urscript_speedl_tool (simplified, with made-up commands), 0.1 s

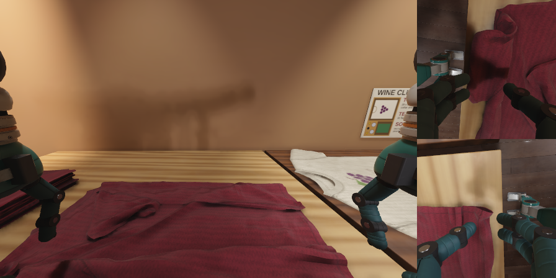R 239 183 134, 0 100 0, -1 0 -100, 27, tips 0 -22 145, 12 22 146, -12 23 146. L -244 188 140, 1 100 0, -11 0 99, 45, tips 0 31 146, 12 -30 147, -12 -30 147. Base. Head 0 14. Camera 287, 0 24 97, 100 0 0

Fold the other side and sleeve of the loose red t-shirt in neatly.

right: speedl(in_tool([-0.039, -0.022, 0.087, 0.00, 0.00, 0.00]), a=5)
right: rq_move(198)
right: set_thumb([0.000, -0.019, 0.011])
right: set_index([0.000, 0.028, 0.011])
right: set_middle([0.000, 0.018, 0.011])
left: speedl(in_tool([0.037, -0.035, 0.070, 0.00, 0.00, 0.27]), a=5)
left: rq_move(182)
left: set_thumb([0.000, -0.042, -0.019])
left: set_index([0.000, 0.021, -0.014])
left: set_middle([0.000, 0.021, -0.014])
set_base([0.000, 0.000, 0.00])
set_head([0.00, 0.00])
